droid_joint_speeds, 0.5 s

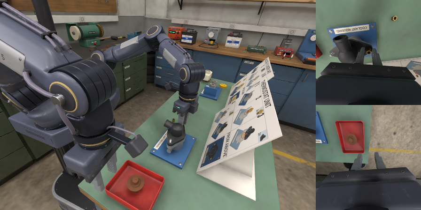R joints 15 23 7 89 -25 68 1, 478 -336 171, 0 0 -100, 0 -100 0, 36. L joints -3 64 38 62 -53 79 -156, 583 22 92, -1 0 -100, 34 94 0, 21. Torso joints 530. Camera 642 -484 493, -28 80 -54, 93 36 6

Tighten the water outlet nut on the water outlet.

[0.00, 0.00, 0.00, 0.00, 0.00, 0.00, 0.00, 0.67, -0.07, -0.05, -0.17, 0.01, 0.14, -0.09, 1.37, 0.81, 0.001]
